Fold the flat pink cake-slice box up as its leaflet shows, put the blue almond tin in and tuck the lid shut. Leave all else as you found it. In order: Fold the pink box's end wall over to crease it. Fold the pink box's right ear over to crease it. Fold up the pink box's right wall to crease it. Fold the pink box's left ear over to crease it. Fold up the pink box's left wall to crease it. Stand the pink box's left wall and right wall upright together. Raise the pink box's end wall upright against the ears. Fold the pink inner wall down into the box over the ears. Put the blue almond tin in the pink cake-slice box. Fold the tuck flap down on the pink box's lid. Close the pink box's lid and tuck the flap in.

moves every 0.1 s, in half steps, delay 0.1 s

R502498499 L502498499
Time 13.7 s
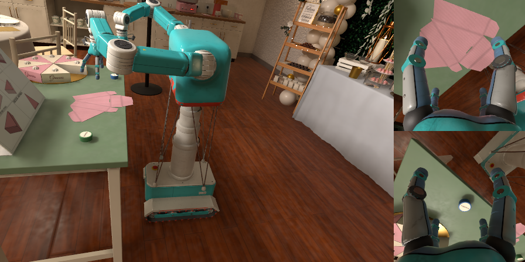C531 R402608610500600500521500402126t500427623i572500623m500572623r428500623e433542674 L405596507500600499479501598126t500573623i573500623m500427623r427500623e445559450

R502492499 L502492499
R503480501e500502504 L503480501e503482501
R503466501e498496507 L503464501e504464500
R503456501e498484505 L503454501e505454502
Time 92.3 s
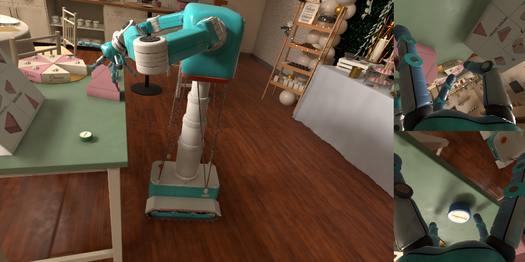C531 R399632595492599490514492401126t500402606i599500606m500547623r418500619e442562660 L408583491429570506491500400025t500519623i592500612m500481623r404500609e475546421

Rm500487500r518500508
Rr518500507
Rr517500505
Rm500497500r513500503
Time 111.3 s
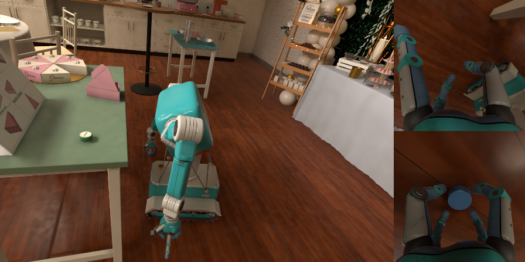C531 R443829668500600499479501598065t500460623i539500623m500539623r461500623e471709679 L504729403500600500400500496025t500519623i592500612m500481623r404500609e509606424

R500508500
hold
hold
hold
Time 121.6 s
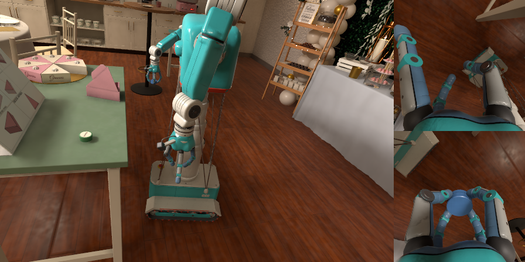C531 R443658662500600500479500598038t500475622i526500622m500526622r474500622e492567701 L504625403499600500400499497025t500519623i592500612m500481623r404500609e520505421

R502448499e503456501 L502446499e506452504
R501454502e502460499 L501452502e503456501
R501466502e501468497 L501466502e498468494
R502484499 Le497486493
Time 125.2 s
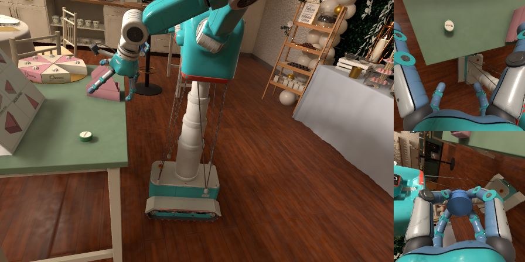C531 R426600625527539412535581546038t500475622i526500622m500526622r474500622e480563694 L447576431470592527429460558126t500598606i599500606m500449623r449500623e528494421

R471484425473510485500 L452476587508536521500
R471482425473510485500 L460482595508536521500
R474484427471510486500 L463484598510538520500
R474484427471510486500 L464484600511538522500
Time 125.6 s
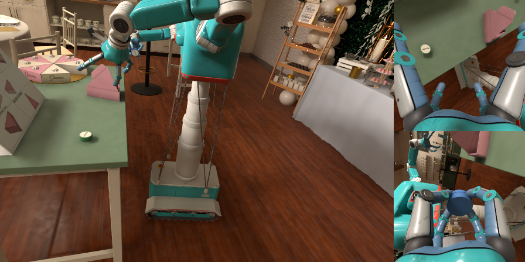C531 R419596608524516404547584526038t500475622i526500622m500526622r474500622e474574686 L436571449466585541454448572126t500598606i599500606m500449623r449500623e523504415

R471484425471510486500 L462484601509538522500
R471482425471512486500 L461484599508538521500
R474484427471512486500 L462484601510538520500
R474482427471510486500 L464484600511536522500
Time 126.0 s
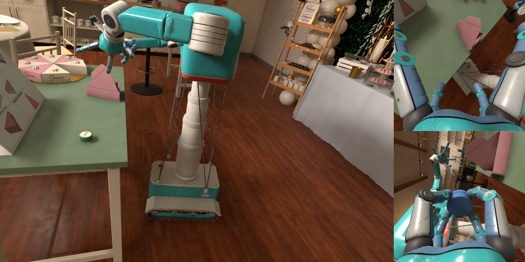C531 R413593592517492402558581503038t500475622i526500622m500526622r474500622e470584676 L428568471468577555485438577126t500598606i599500606m500449623r449500623e511524409

R473482425470510484500 L464484600509536522500
R473482425472510483500 L463484598508538521500
R474484427473510485500 L464486600508538521500
R473484431473510487500 L465490597508534521500
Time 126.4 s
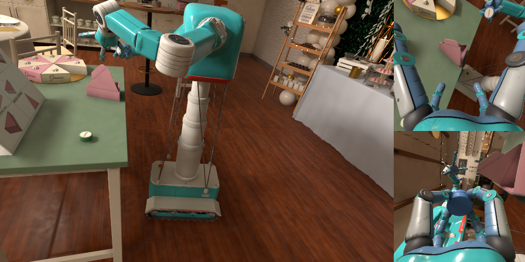C531 R407589576508470405567572483038t500475622i526500622m500526622r474500622e467593662 L419565493474568568516433573126t500598606i599500606m500449623r449500623e492541412

R479486440476510488500 L470494595507530519500
R488490464486506492500 L476502593506528515500
R498494488 L480510592505524513500
L482512591505522513500
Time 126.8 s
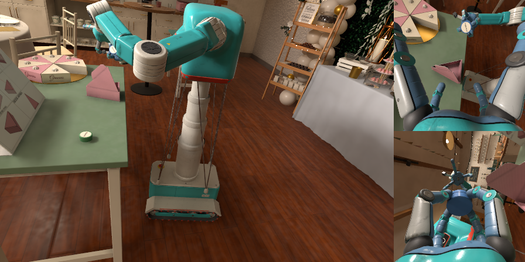C531 R403587566500457410571564470038t500475622i526500622m500526622r474500622e466599649 L413565513483562576540434563126t500598606i599500606m500449623r449500623e473551423

L481512589505520513500
L480514587505520513500
L480514587505520513500
Rt500520490i468499481r531499482 L483514588505522513500
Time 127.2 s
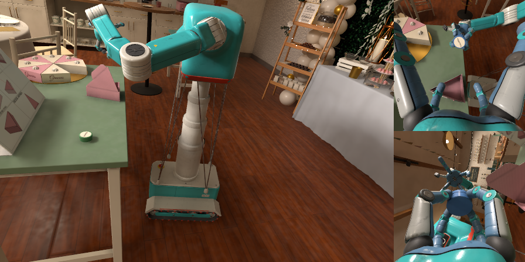C531 R403586566500457410571564470038t500475622i526500622m500526622r474500622e466599649 L408568533490558581556436553126t500598606i599500606m500449623r449500623e461557436

L483514588504522511500
L483512584504520511500
L485510572504516511500
L493506543
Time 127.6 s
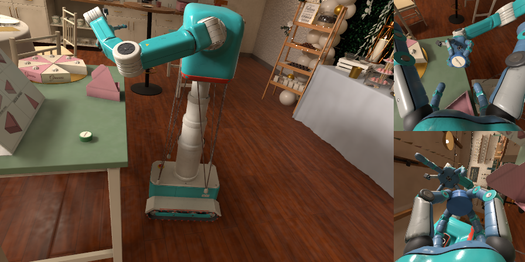C531 R403586566500457410571564470038t500475622i526500622m500526622r474500622e466599649 L404571551499555584569440541126t500598606i599500606m500449623r449500623e451561452

L499500513501502502500
hold
L502496499
hold
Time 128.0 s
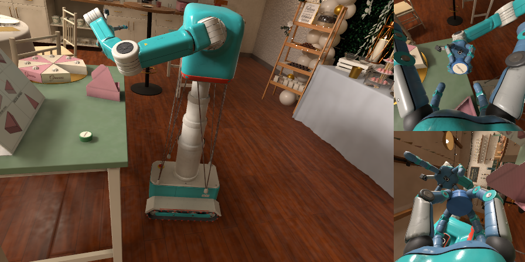C531 R403586566500457410571564470038t500475622i526500622m500526622r474500622e466599649 L403572555500554584570441539126t500598606i599500606m500449623r449500623e449562457

hold
hold
R504496499
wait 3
L502506512
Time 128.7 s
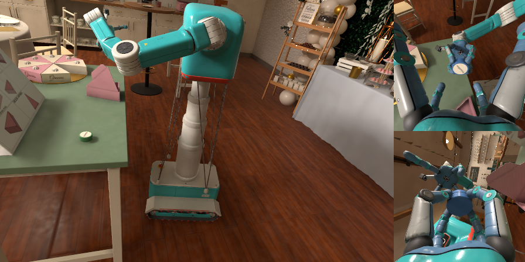C531 R403586566500457410571564470038t500475622i526500622m500526622r474500622e466599649 L403572555500554584570441539126t500598606i599500606m500449623r449500623e449562457

Ri468499481m501467479r531499482 L504516526
Ri468499481m501467479r531499482 L505520535500502500500
Rt500520491i468499481m501467480r531499482 L506518536
Ri468499481m501468480r531499482 L503514531
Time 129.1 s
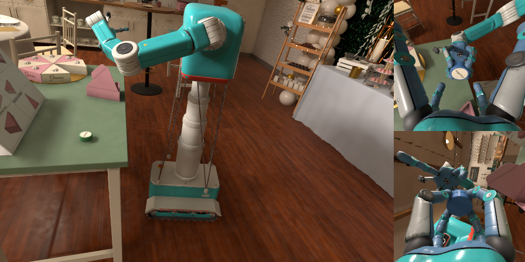C531 R403586566500457410571564470038t500474622i526500622m500526622r474500622e466599649 L403576560500554584571440538126t500598606i599500606m500449623r449500623e448563461

Ri468499481m501468480r531499482 L504512526
Ri468499481m501468480r531499482 L504508522
Ri468499481m501468480r531499482 L503506518
Ri468499481m501468480r531499482 L502502510
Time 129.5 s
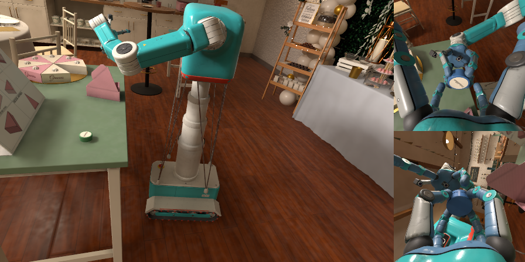C531 R403586566500457410571564470038t500474622i526500622m500526622r474500622e466599649 L404579566500554584571440538126t500598606i599500606m500449623r449500623e447564465

Ri468499481m501468480r531499482
Ri468499481m501468480r531499482
Ri468498481m501468480r531498482
Ri468498481m501468480r531498482 Lm500509500r508500500
Ri468498481m501468480r531498482 Lm500515500r516500500
Ri468498481m501468480r531498482 Lm500515500r515500500
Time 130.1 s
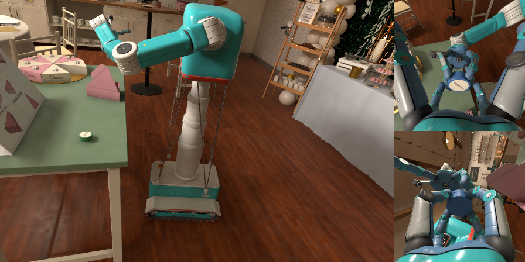C531 R403586566500457410571564470038t500474622i526500622m500526622r474500622e466599649 L403579567500554584571441538126t500598606i599500606m500451623r450500623e447565466

Ri468498481m501468480r531498482 Lm500512500r513500500
Ri468498481m501468480r531498482 Lm500514499r510500499
Ri468498481m501468480r531498482 Lm500515498r514500498
Ri469498481m501468480r531498482
Ri469498481m501468480r531498482
Ri469498481m501468480r531498482
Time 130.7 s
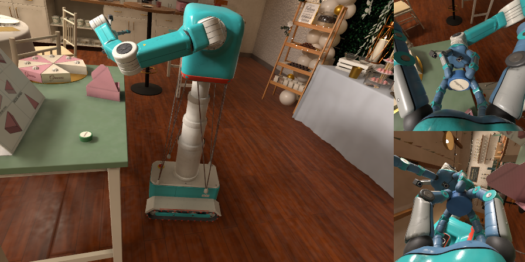C531 R403586566500457410571564470038t500474622i526500622m500526622r474500622e466599649 L403579566500554584571441538123t500598606i599500606m500462624r463500624e447565466

Ri469498481m501468480r531498482
Ri469498481m501468480r531498482
Ri469498481m501468480r531498482
Ri469498481m501468480r531498482
Rt500516494i475498488m501474487r524498488
Rt500506498i491499497m500491497r509499497
Rt500499500i501500500m500501500r499500500
Rt500498500i502500500m500502500r498500500
Rt500497500i503500500m500502500r498500500
Rt500496500i503500500m500503500r497500500
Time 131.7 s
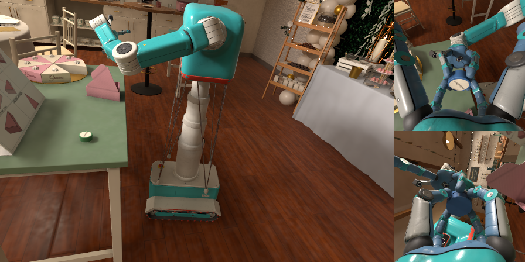C531 R403586566500457410571564470043t500472623i528500622m500529623r471500623e466599649 L403579566500554584571441538123t500598606i599500606m500462624r463500624e447565466

Rt500488500i512500500m500512500r487500500
Rt500489500i512500500r485500499
Rt500492500m500509500r490500500 L500498500
Ri505500500r497500500
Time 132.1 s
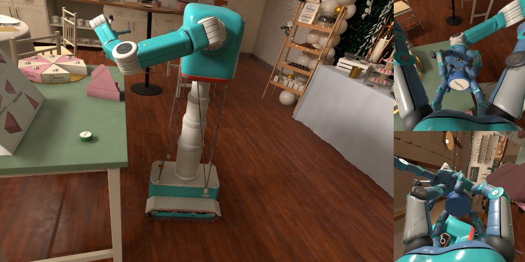C531 R403586566500457410571564470064t500461623i538500623m500538623r459500623e466599649 L403579567500554584571441538122t500598606i599500606m500462624r463500624e447565466

hold
hold
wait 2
R502504516t500491500i508500500m500509500r492500500 L503496497
R501512532t500483500i517500500m500517500r483500500 L502494493
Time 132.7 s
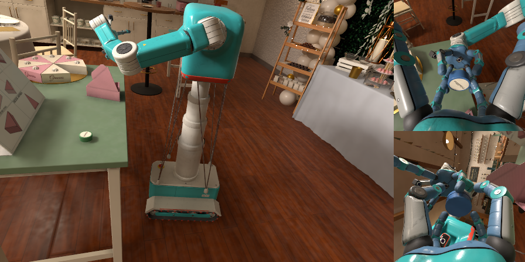C531 R403586566500457410571564470069t500458623i542500623m500541623r458500623e466599649 L403579567500554584571441538122t500598606i599500606m500462624r463500624e447565466

R503516540t500484500i517500500m500517500r483500500 L501492491
R504518544502502499500t500490500i511500500m500511500r489500500 L503492490
R504516550516506492500 L502496489496500501500
R506512555535508484500 L500502489488500502500
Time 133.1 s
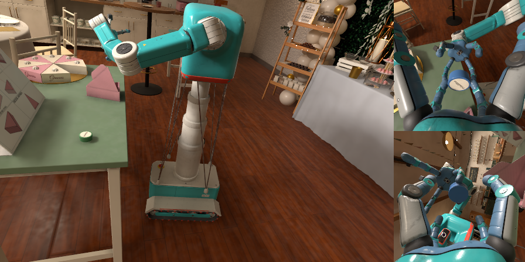C531 R403591575499459409571564470104t500441623i559500623m500558623r441500623e468599653 L403578565500554584571441538122t500598606i599500606m500462624r463500624e447564465

R510510560549512477500 L500510489475502503500
R511510562558514471500 L502520489464504501500
R511510562561516470500e509386617 L501524487460504503500
R510510560562514472500 L501526487458504503500
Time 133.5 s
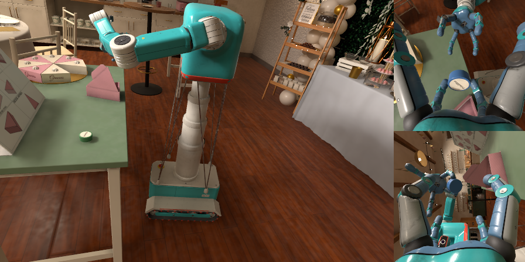C531 R404595587486497401580558486105t500440623i559500623m500559623r440500623e473588674 L403582562501570571572450548122t500598606i599500606m500462624r463500624e445558465

R510512558564514471500 L501528485456506504500
R508514555564516471500 L502530484456506504500
R508518544561516470500 L505534479458504503500
R510526532559516471500 L506538472458504503500
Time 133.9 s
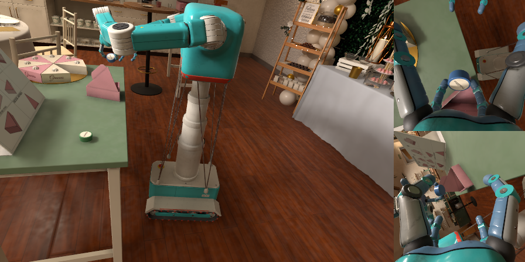C531 R406600600479545413590543501105t500440623i559500623m500559623r440500623e470557691 L403590557501589546575469558122t500598606i599500606m500462624r463500624e441549471

R511532524559516471500 L507542467458504503500
R510536520561516470500 L507544467458504503500
R509538518563516469500 L509546467458504503500
R507538519564516471500 L508546465458504503500
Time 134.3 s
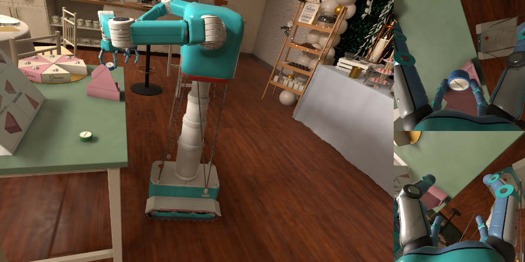C531 R408608605485581444598521504105t500440623i559500623m500559623r440500623e459534687 L404600550500599517577490563122t500598606i599500606m500462624r463500624e440545477

R507536519562516472500 L509544467462504502500
R508532514555516475500 L509540467467504502500
R505518509535510484500 L510532464479504502500
L509526462492502501500
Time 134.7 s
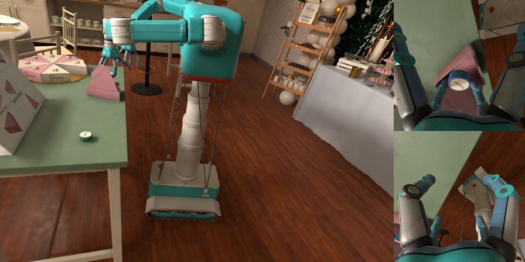C531 R410616609498599483600501498105t500440623i559500623m500559623r440500623e446530674 L406609542499600490579507561122t500598606i599500606m500462624r463500624e439545483

L510522464498500501500
L509518469
R502498499 L505510481
L502502493
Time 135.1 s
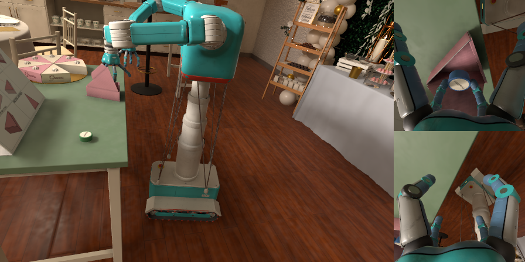C531 R410617610499599486600500497105t500440623i559500623m500559623r440500623e444530672 L407614534498599488579508560122t500598606i599500606m500462624r463500624e440547478

hold
hold
L502512499
L502528499
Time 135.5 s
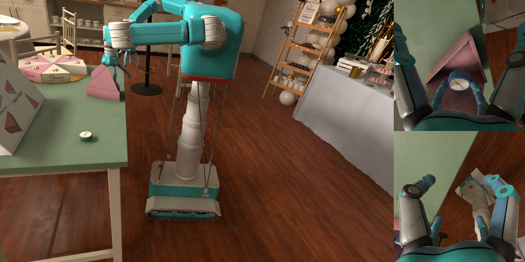C531 R410617610499599485600500497105t500440623i559500623m500559623r440500623e444530672 L407615534498599489579508560122t500598606i599500606m500462624r463500624e440547477

L503538501
L501540502
L502540499
L502538499
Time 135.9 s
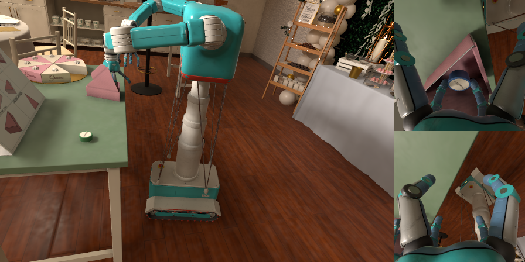C531 R410617610499599485600500497105t500440623i559500623m500559623r440500623e444530672 L407624534499599488579508560122t500598606i599500606m500462624r463500624e441552479

L503528501
L503520501
L502510499
hold
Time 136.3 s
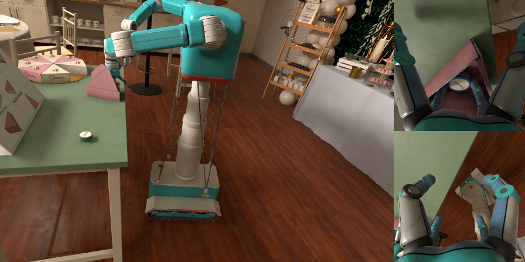C531 R410617610499599485600500497105t500440623i559500623m500559623r440500623e444530672 L407630534499599488579508560122t500598606i599500606m500462624r463500624e442555480

hold
Lm500484500r483500500
Lm500483500
Lm500482499r482500500
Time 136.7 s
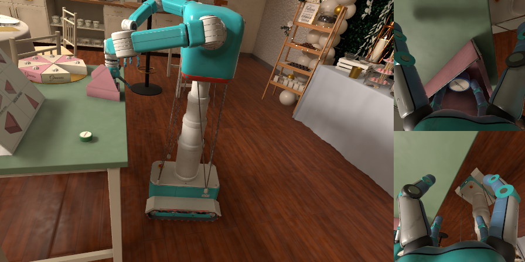C531 R410617610499599485600500497105t500440623i559500623m500559623r440500623e444530672 L407630534498599488579508560126t500598606i599500606m500456625r457500625e442556480

Lm500491499r490500498
Lm500500499r499500499
Lm500504499r503500499
Lr504500500
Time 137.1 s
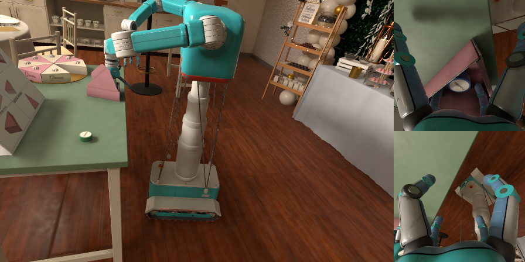C531 R410617610499599485600500497105t500440623i559500623m500559623r440500623e444530672 L407630534498599488579508560126t500598606i599500606m500446624r445500623e442556480

hold
hold
hold
L502478499
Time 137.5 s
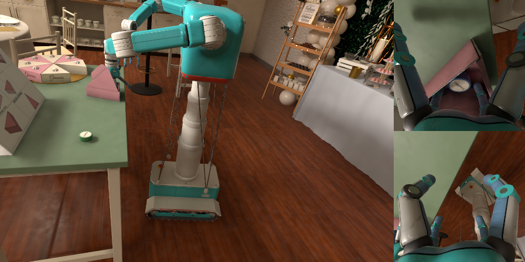C531 R410617610499599485600500497105t500440623i559500623m500559623r440500623e444530672 L407630534498599489579508560126t500598606i599500606m500449623r448500623e442556480

L502460499
L500450500
L500448500500498500500
L496442501500494500500
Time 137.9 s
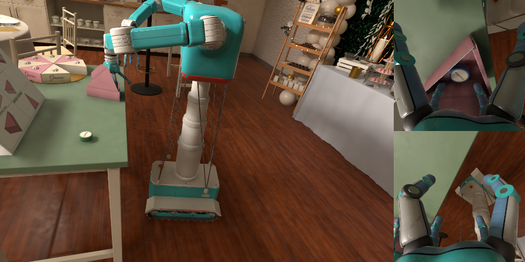C531 R410617610499599485600500497105t500440623i559500623m500559623r440500623e444530672 L407622534498599489579508560126t500598606i599500606m500449623r448500624e441552479

L489438500503488501500
L475428501506474500500
L460418503511462500500
L454414503513456501500
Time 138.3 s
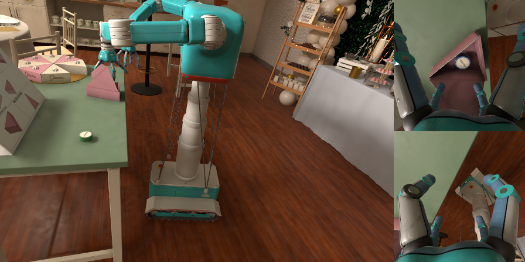C531 R410617610499599485600500497105t500440623i559500623m500559623r440500623e444530672 L403608534500600492570506571126t500598606i599500606m500449623r448500624e440545477

L454416498513452501500
L464426484509442501500
L471438470504432500500
L478448455502424499500
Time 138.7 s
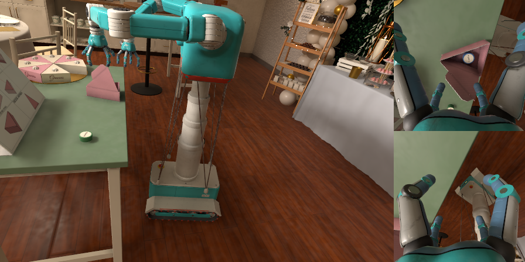C531 R410617610499599485600500497105t500440623i559500623m500559623r440500623e444530672 L394592532500600500536500593126t500598606i599500606m500449623r448500624e439538477

L484454446502422499500e504488466
L487460445500424500500e507488463
L490466452500434500500
L494478474500460500500
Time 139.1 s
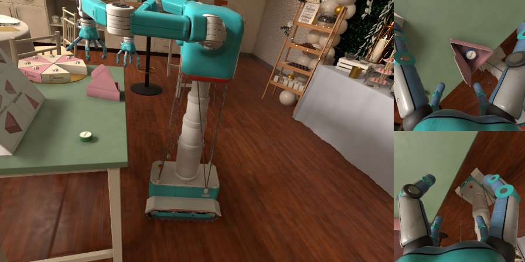C531 R410617610499599485600500497105t500440623i559500623m500559623r440500623e444530672 L390583521500600501480499598126t500598606i599500606m500449623r448500624e440534470

L499490492
L502496499
hold
Lt500488509i498500502m500485500r480500498
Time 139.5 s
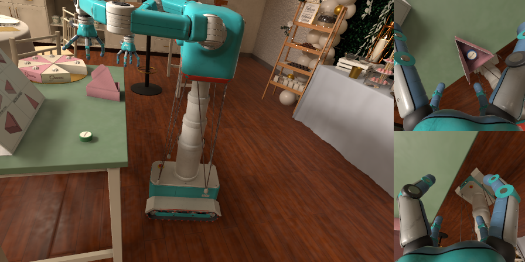C531 R410617610499599485600500497105t500440623i559500623m500559623r440500623e444530672 L390581519500600501469499595126t500598606i599500606m500449623r448500624e441532468

Lt500480515m500482501r459500488
Lt500481513m500486500r462500486
Lt500486509m500491499r478500489
Lm500495499r490500492
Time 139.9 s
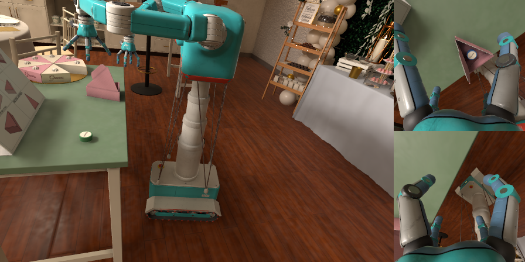C531 R410617610499599485600500497105t500440623i559500623m500559623r440500623e444530672 L390581519500600501470499595126t500579620i597500608m500432624r411500614e441532468

Lt500496502
hold
Lr497500497
Lr497500497
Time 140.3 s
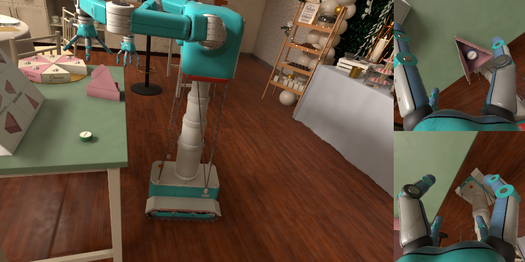C531 R410617610499599485600500497105t500440623i559500623m500559623r440500623e444530672 L390581519500600501470499595126t500573623i597500608m500427623r407500611e441532468

Rm500501500
Rt500492499i508500499m500508499r492500499
Rt500476494i524500494m500524494r476500494
Rt500466486i536500485m500537483r463500483
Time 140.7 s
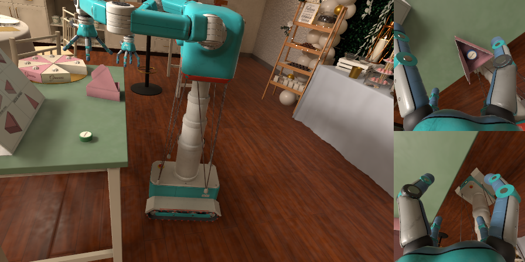C531 R410617610499599485600500497115t500435623i564500623m500564623r436500623e444530672 L390581519500600501470499595126t500573623i597500608m500427623r407500612e441532468

Rt500466479i534500479m500536477r464500477
Rt500478481i523500481m500523481r477500481
hold
hold
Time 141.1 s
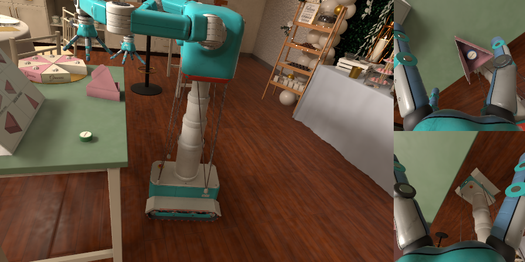C531 R410617610499599485600500497126t500397602i602500602m500602602r398500602e444530672 L390581519500600501470499595126t500573623i597500608m500427623r407500612e441532468

hold
L511496483503470503500t500495500m500505500
L519496467507440506500t500487500m500513500
L524494456508424510500t500488500m500512500
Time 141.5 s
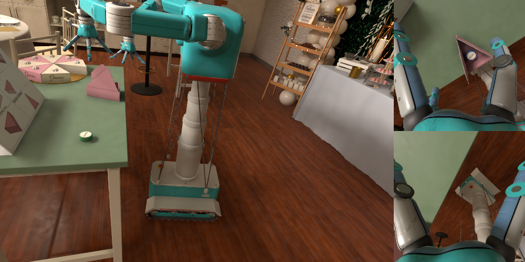C531 R410617610499599485600500497126t500396600i604500600m500602602r396500600e444530672 L391581517498600502456497590125t500569623i597500608m500431623r407500612e441532465

L524494456508420510500t500490500m500511500
L526494456510418509500t500494500m500511500
L526494456510416509500t500495500m500512500
L526494456510418509500t500495500m500511500
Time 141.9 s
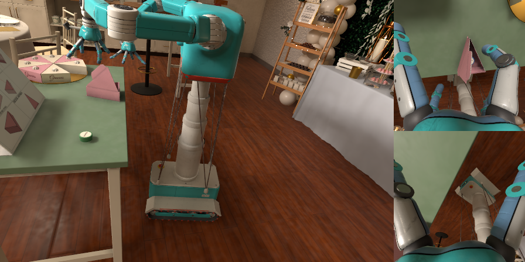C531 R410617610499599485600500497126t500396600i604500600m500602602r396500600e444530672 L396581508488599504414487549097t500556623i597500608m500446623r407500612e447533451

R503498497 L525494458512418508500t500494500m500512500
R505500479 L522498463517424511500t500493500m500512500
R506502459 L519500471522432513500t500492500m500512500
R507502446 L517500478527438513500t500492500m500512500
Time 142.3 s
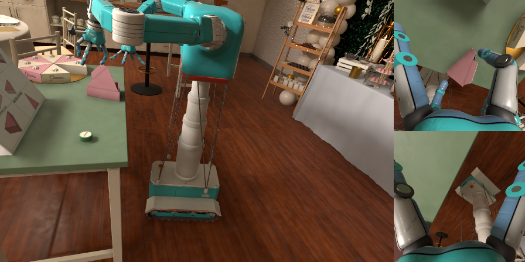C531 R410617607499599485600500498126t500396600i604500600m500602602r396500600e443530671 L400581499477597505403477492075t500549623i597500608m500460623r407500612e454533440

R508504443 L515502483529444514500t500492500m500512500
R509504441 L516502487532446516500t500489500m500513500
R509504441 L516502487532446516500t500488500m500513500
R509504441 L516502485532444516500t500487500m500506500
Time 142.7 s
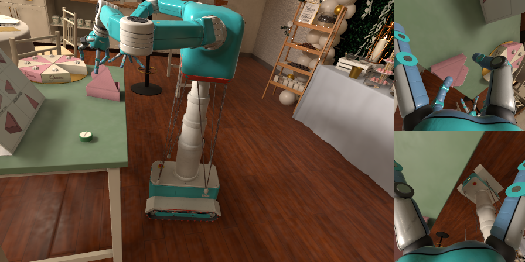C531 R412618594500599485600500497126t500396600i604500600m500602602r396500600e438533663 L403581496462591513419473448049t500537624i597500608m500474624r407500612e462536430

R509504441 L515504488532444517500t500487500m500505500
R507504441 L515504488532446517500t500492500m500503499
R508502439 L515504488532446516500t500493497i498500502m500514494r497500498
R509502441e481506445 L515504488532446516500t500496500i499500500m500501500r496500497
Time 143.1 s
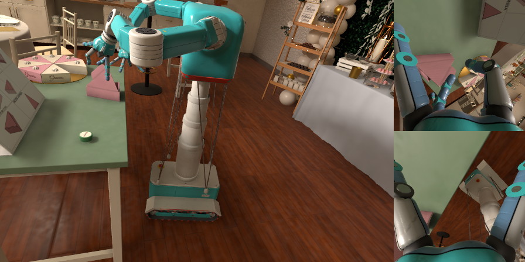C531 R413620582500599486600500497126t500396600i604500600m500602602r396500600e433536653 L405582493444582515450481415028t500523623i597500608m500481623r407500612e470542424

R508504443 L515504490530446516500t500493497i499500501m500508496r498500498
R507504446 L515502494527452515500t500486494i497500502m500516491r502500501
R507502452 L513502506521464511500t500500501i503500498m500495502r498500498
R506500472 L509502522511480506500i502500498r498500498
